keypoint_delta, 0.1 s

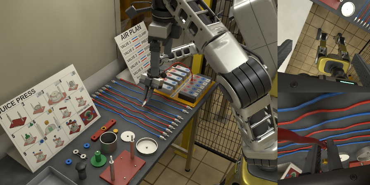R 41 876 1109, -25 89 -38, 82 0 -57, 13. L 64 389 667, 0 100 0, 35 0 93, 110. Base. Camera 952, 0 60 80, 100 0 0

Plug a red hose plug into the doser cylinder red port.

R488466520547522543526522557 L500500500 B500500500
